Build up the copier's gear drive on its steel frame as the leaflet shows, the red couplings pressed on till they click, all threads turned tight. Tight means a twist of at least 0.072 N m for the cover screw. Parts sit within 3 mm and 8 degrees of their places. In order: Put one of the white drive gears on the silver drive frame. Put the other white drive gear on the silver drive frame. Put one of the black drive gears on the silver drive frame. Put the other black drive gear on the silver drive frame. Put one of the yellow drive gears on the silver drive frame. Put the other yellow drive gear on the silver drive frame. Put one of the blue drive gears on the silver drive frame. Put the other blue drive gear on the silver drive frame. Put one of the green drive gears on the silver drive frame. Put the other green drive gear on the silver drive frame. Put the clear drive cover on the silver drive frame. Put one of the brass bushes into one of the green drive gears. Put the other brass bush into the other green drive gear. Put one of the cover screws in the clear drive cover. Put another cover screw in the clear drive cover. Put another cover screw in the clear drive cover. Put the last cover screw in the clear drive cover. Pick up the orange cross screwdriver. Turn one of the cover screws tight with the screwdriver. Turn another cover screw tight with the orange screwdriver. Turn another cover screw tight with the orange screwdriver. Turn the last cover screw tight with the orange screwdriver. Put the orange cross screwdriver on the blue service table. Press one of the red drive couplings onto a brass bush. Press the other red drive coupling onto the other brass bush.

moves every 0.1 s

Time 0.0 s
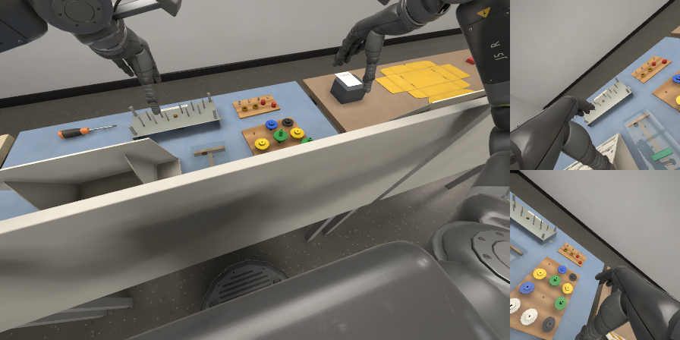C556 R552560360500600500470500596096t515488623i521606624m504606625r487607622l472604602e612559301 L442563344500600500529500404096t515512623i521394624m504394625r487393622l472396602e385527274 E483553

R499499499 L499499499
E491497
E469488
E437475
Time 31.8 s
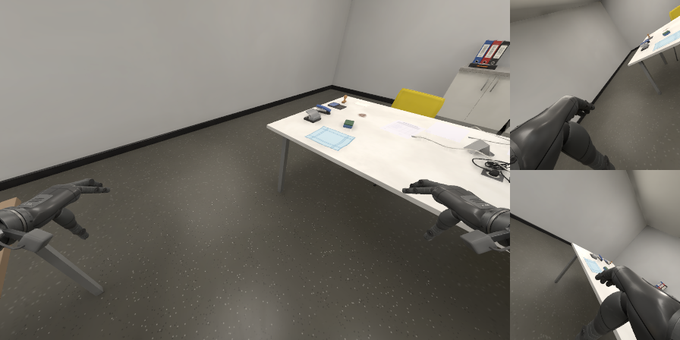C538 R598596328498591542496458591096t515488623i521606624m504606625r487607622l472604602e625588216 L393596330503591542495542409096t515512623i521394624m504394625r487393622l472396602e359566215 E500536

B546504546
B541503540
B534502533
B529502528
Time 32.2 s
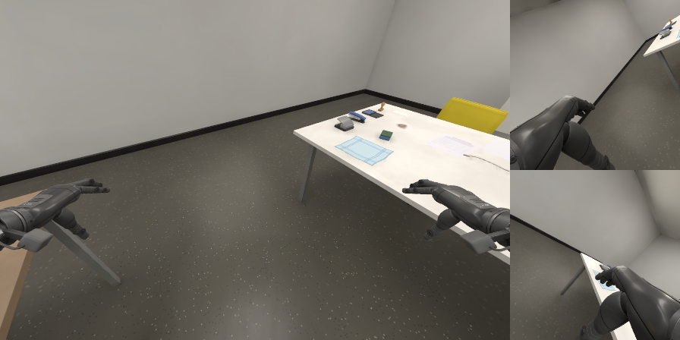C538 R598596328498591542496458591096t515488623i521606624m504606625r487607622l472604602e625588216 L393596330503591542495542409096t515512623i521394624m504394625r487393622l472396602e359566215 E500536

B521502521
B514501514
B507500507
hold
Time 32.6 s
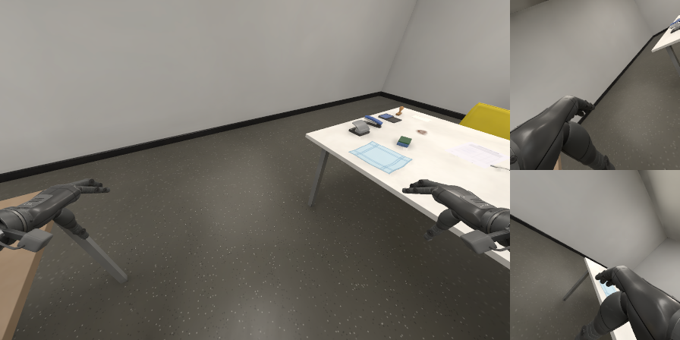C538 R598596328498591542496458591096t515488623i521606624m504606625r487607622l472604602e625588216 L393596330503591542495542409096t515512623i521394624m504394625r487393622l472396602e359566215 E500536

hold
B501500501
B503500503
B505500504
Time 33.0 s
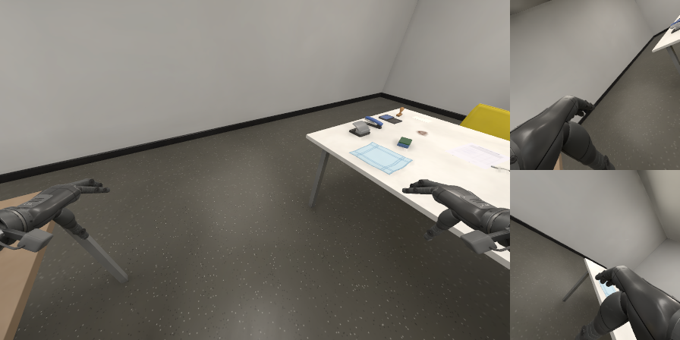C538 R598595329498590543496457590096t515488623i521606624m504606625r487607622l472604602e625588217 L393596330503591542495542410096t515512623i521394624m504394625r487393622l472396602e359567217 E500536

B505500504
B506501505
B506501506
B507500507
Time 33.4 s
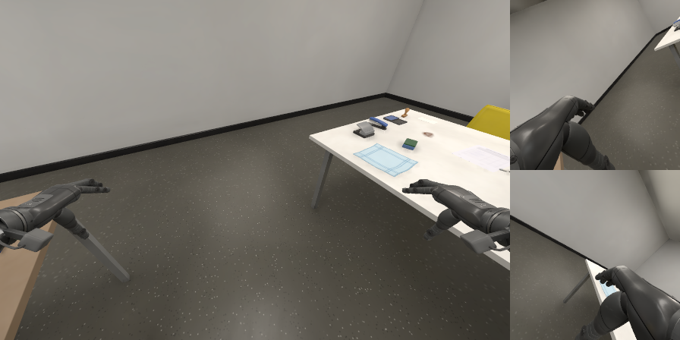C538 R598596328498591542496458590096t515488623i521606624m504606625r487607622l472604602e625588216 L393596330503591542495542410096t515512623i521394624m504394625r487393622l472396602e359566216 E500536

B508500508
B508500508
B509501508
B509501509
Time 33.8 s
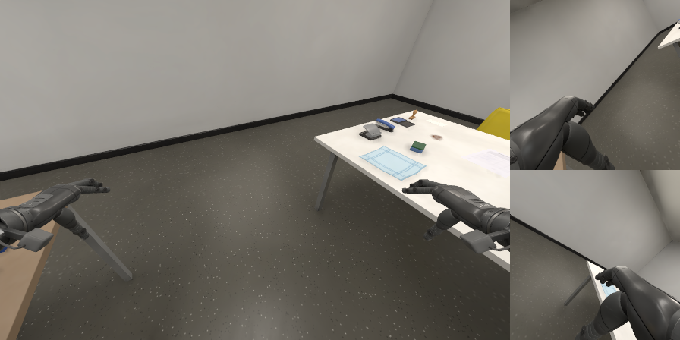C538 R598596328498591542496458590096t515488623i521606624m504606625r487607622l472604602e625588217 L393596330503591542495542410096t515512623i521394624m504394625r487393622l472396602e359566216 E500536

B510501510
B510500510
B511500510
B511500511
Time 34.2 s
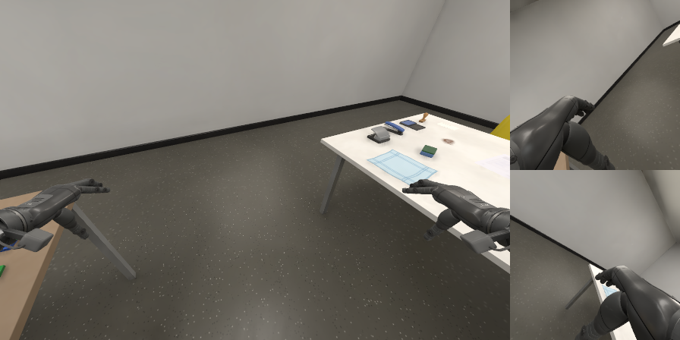C538 R598595328498591542496458590096t515488623i521606624m504606625r487607622l472604602e625588217 L393596330503591542495542410096t515512623i521394624m504394625r487393622l472396602e359566216 E500536

B511501511
B510501510
B510501510
B511500510
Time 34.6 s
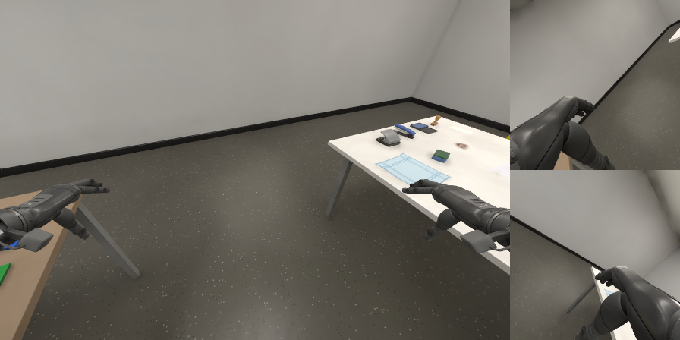C538 R598595328498591542496458590096t515488623i521606624m504606625r487607622l472604602e625588216 L393596330503591542495542410096t515512623i521394624m504394625r487393622l472396602e359566216 E500536

B511500510
B510500510
B509501510
B509501509
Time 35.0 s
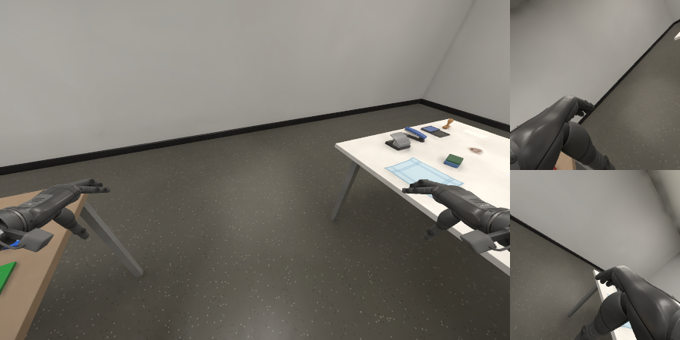C538 R598596328498591542496458590096t515488623i521606624m504606625r487607622l472604602e625588216 L393596330503591542495542409096t515512623i521394624m504394625r487393622l472396602e359566216 E500536

B509501508
B508500508
B507500507
B507500506
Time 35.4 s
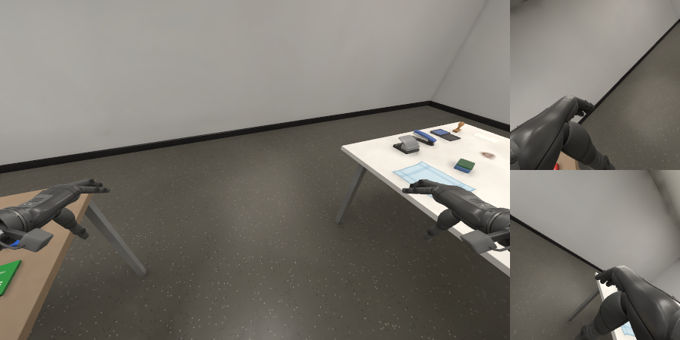C538 R598596328498591542496458590096t515488623i521606624m504606625r487607622l472604602e625588216 L393596330503591542495542409096t515512623i521394624m504394625r487393622l472396602e359566216 E500536

B506500506
B505500505
B504500504
B504501503
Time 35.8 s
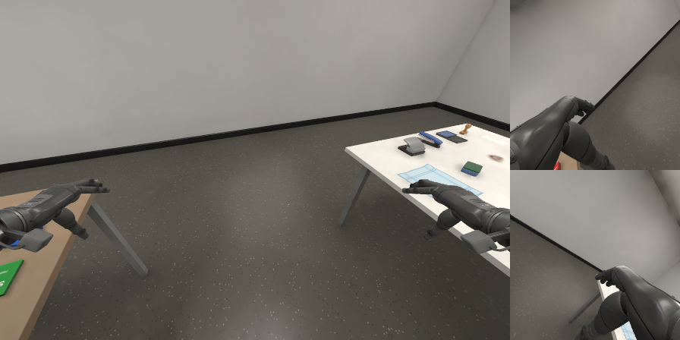C538 R598595328498591542496458590096t515488623i521606624m504606625r487607622l472604602e625588216 L393596330503591542495542410096t515512623i521394624m504394625r487393622l472396602e359566216 E500536

B503501503
hold
hold
hold
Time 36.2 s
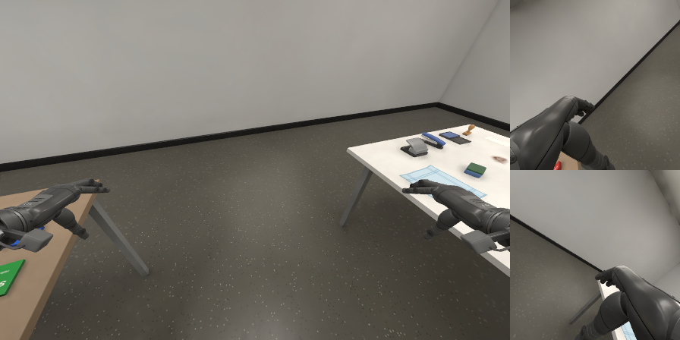C538 R598595328498591542496458590096t515488623i521606624m504606625r487607622l472604602e625588216 L393596330503591542495542409096t515512623i521394624m504394625r487393622l472396602e359567216 E500536

hold
hold
hold
hold
hold
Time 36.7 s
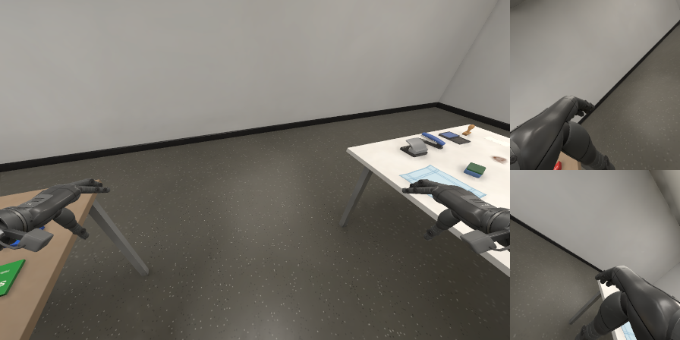C538 R598595328498591542496458590096t515488623i521606624m504606625r487607622l472604602e625588217 L393596330503591542495542410096t515512623i521394624m504394625r487393622l472396602e359566216 E500536

hold
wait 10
B504495505
B512486512
B521476521
